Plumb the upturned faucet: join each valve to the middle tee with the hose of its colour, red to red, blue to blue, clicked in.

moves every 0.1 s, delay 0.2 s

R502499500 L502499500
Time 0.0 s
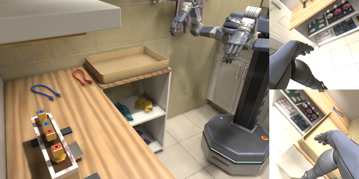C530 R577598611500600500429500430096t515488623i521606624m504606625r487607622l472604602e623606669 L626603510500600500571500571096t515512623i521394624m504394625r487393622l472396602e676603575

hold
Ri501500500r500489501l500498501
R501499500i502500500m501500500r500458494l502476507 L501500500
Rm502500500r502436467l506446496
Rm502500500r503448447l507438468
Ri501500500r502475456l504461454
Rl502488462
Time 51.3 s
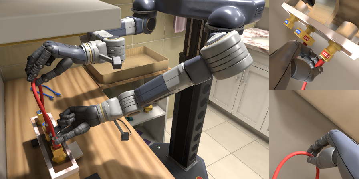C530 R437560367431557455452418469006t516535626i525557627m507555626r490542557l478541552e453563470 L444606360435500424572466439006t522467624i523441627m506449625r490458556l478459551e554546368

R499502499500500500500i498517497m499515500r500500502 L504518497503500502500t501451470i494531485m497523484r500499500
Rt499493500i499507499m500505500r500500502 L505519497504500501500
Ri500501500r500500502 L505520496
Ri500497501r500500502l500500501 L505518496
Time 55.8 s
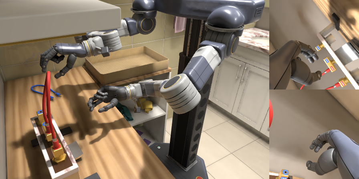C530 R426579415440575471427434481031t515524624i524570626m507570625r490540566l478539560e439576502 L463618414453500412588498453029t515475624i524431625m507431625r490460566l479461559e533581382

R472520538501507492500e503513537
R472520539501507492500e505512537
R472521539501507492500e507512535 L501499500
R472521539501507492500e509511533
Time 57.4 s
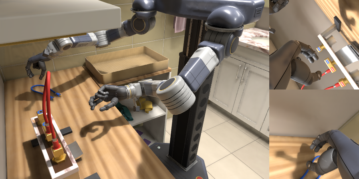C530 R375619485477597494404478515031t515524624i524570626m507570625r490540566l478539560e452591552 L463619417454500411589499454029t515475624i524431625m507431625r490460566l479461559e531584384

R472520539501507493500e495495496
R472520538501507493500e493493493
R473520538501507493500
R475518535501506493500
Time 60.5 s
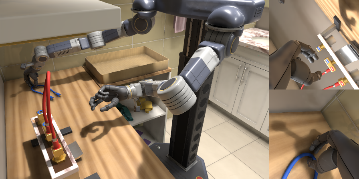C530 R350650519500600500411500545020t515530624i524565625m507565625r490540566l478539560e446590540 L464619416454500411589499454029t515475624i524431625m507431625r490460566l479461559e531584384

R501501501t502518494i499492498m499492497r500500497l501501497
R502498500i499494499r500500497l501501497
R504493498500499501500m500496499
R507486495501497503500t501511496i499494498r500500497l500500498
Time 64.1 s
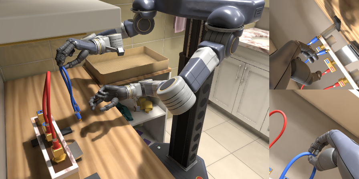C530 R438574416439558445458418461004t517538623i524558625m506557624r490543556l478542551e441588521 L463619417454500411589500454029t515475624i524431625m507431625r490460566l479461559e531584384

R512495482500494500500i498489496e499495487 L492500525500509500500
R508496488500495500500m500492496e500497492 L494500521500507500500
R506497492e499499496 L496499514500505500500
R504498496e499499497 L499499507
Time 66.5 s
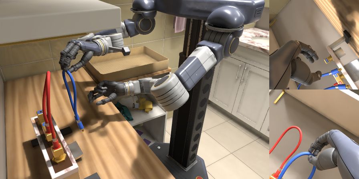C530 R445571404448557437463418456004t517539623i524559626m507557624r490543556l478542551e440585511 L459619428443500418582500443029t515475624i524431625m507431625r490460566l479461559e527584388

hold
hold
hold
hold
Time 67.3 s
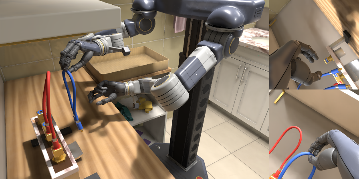C530 R445571404448557437463418456004t517539623i524559626m507557624r490543556l478542551e440585511 L459619428443500418582500443029t515475624i524431625m507431625r490460566l479461559e527584388

hold
hold
hold
hold
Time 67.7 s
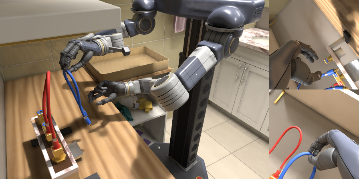C530 R445571404448557437463418456004t517539623i524559626m507557624r490543556l478542551e440585511 L459619428443500418582500443029t515475624i524431625m507431625r490460566l479461559e527584388

hold
hold
hold
hold
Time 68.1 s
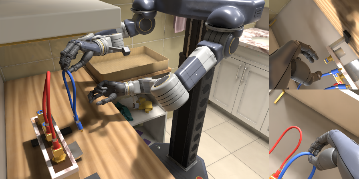C530 R445571404448557437463418456004t517539623i524559626m507557624r490543556l478542551e440585511 L459619428443500418582500443029t515475624i524431625m507431625r490460566l479461559e527584388

hold
hold
hold
hold
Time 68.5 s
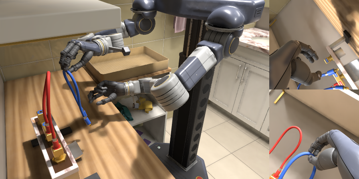C530 R445571404448557437463418456004t517539623i524559626m507557624r490543556l478542551e440585511 L459619428443500418582500443029t515475624i524431625m507431625r490460566l479461559e527584388

hold
hold
hold
hold
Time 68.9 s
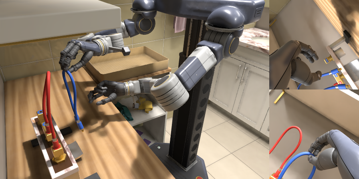C530 R445571404448557437463418456004t517539623i524559626m507557624r490543556l478542551e440585511 L459619428443500418582500443029t515475624i524431625m507431625r490460566l479461559e527584388

hold
hold
R499499499500498500500 L499499497501501500500
R497499497500496500500 L497498494502503500500
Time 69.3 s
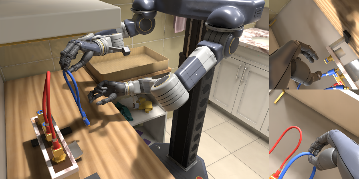C530 R445571404448557437463418456004t517539623i524559626m507557624r490543556l478542551e440585511 L459619428443500418582500443029t515475624i524431625m507431625r490460566l479461559e527584388

R494499494500493501500 L494498490503505500500
R493499491500490501500 L492497486505506500500
R490499489500487500500 L490496482506507500500
R488499487500484500500 L488496480507509500500e517478480
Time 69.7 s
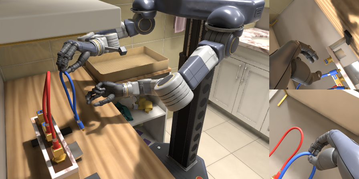C530 R443571401452557433467418453004t517539623i524559626m507557624r490543556l478542551e440584515 L456619425438504421579502438029t515475624i524431625m507431625r490460566l479461559e529581385

R486499487500482500500 L487496479507509499500
R486499486500482500500 L488496479508509499500
R486499486500482500500 L488496479508509499500
R486499485500482500500 L488496479507509499500
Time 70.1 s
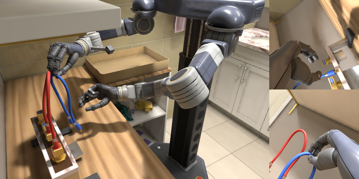C530 R438571395470557424479418446004t517539623i524559626m507557624r490543556l478542551e439580522 L450618417429512431570508430029t515475624i524431625m507431625r490460566l479461559e536572376

R486499485500483500500 L488495479507509500500e518487489
R487498486499483500500 L488496480507509500500e516489491
R489498489499485500500 L489497483507508499500
R492498491500488500500 L492497486506506499500
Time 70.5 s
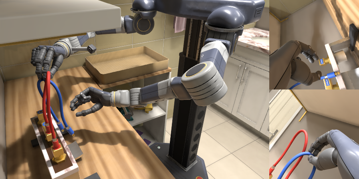C530 R432571388491558419494418443004t517539623i524559626m507556624r490543556l478542551e437569523 L444616408420520443560516422029t515475624i524431625m507431625r490460566l479461559e545566370

R495499493500492500500 L495497490504504500500
R498499496500495500500 L497498494502503500500
R500499499500497500500 L499499497
hold
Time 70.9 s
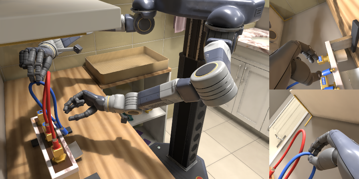C530 R428571384504557418503418443004t517539623i524559626m507556624r490543556l478542551e436562517 L440616402416525451554522419029t515475624i524431625m507431625r490460566l479461559e551564368

hold
hold
hold
hold
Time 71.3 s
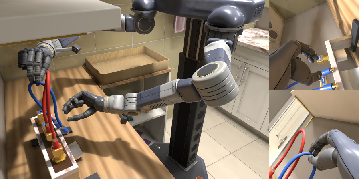C530 R428571384505557418504418443004t517539623i524559626m507556624r490543556l478542551e436561516 L440616402416525452553522418029t515475624i524431625m507431625r490460566l479461559e551565367

L501499502
hold
hold
hold
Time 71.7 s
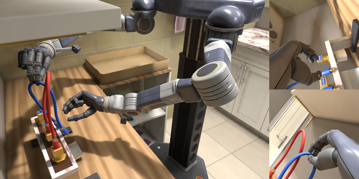C530 R428571384505557418504418443004t517539623i524559626m507556624r490543556l478542551e436561516 L440616402416525452553522418029t515475624i524431625m507431625r490460566l479461559e551565367

hold
L498499494501501498500
L494500487501501496500
L489502483501501495500
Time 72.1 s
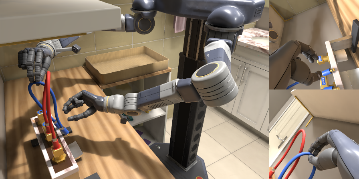C530 R428571384505557418504418443004t517539623i524559626m507556624r490543556l478542551e436561516 L440616402416525452553522418029t515475624i524431625m507431625r490460566l479461559e551565367

L486504484501500496500e495501502
L486505488501500498500e493504503
L489504493e494506503
R501499501 L495502497e496504502
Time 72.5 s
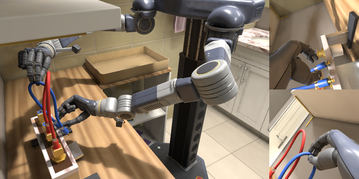C530 R428571384505557418504418443004t517539623i524559626m507556624r490543556l478542551e436561516 L434617395417531453554520418029t515475624i524431625m507431625r490460566l479461559e551563367

hold
hold
L501498501
hold
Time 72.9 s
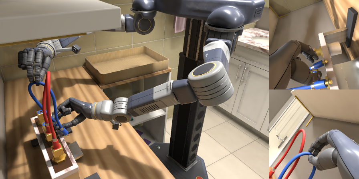C530 R428571384505557418504418443004t517539623i524559626m507556624r490543556l478542551e436561516 L432619393417532454554520418029t515475624i524431625m507431625r490460566l479461559e549565368

Lt500497500i500503500m500503500
Lt500496500i500504500m500504500
Lm500504500
Lt500497500i500504500m500504500
Lt500497500i500504500m500504500
Lt500497500i500504500m500504500
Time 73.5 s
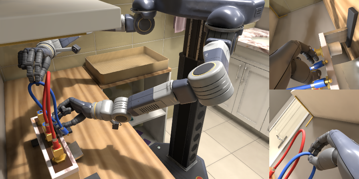C530 R428571384505557418504418443004t517539623i524559626m507556624r490543556l478542551e436561516 L432618393417532454554520418022t515472624i524435625m507435625r490460566l479461559e549565368

Lt500497500i500504500m500504500
Lt500497500i500504500m500504500
Lt500497500i500504500m500505500
Lt501500500i499500500m499500500
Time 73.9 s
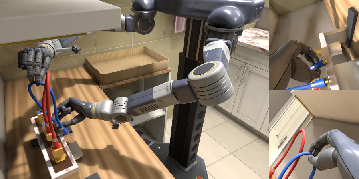C530 R428571384505557418504418443004t517539623i524559626m507556624r490543556l478542551e436561516 L432618393417532454554520418014t515469624i524439625m507439625r490460566l479461559e549565368

Lt502481494i498508497m499508496r500500499l500500499
Lt505464483i497516493m499516491r500500497l500500497
R501498501 L501498501t507454472i496523488m499522486l501500497
R501489504500501500500 L499489503497500502500t507455472i496524488m498523486r500500497
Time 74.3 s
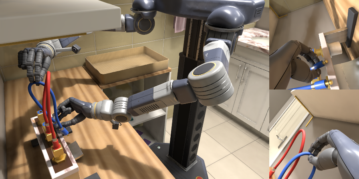C530 R428571384505557418504418443004t517539623i524559626m507556624r490543556l478542551e436561516 L432618393417532454554520418011t515468624i523441625m506441625r490460566l479461559e549565368

R501478507500503500500 L497479505494499504500i495524488m497523487r500500497l501499498
R500466510500504500500 L493467508490499506500l500500498e489481504
R498460514500505500500e500482504 L489461511487499508500t507455472i495525488m499524487r500500497l500500498e485477507
R488470518500505500500e503478514 L480471514487499508500i495526488r500500497l500500498e476488513
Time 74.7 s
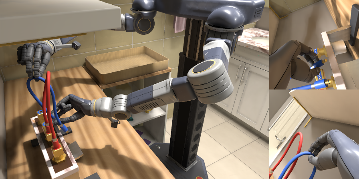C530 R428566385504557418503418443004t517539623i524559626m507556624r490543556l478542551e436558518 L431614394417527452554518417008t515465623i524441625m506442624r490460562l479461556e548562369

R479486519500505500500e503481513 L472486516488499507500e471502517
R479496516500504500500e502493510 L473496513490499506500t507454472m498525486r500499497l500499498e472508516
R484502511e500503505 L480501510494500505500e480509514
R492501506500501500500e500502502 L491500505497500503500e489506507
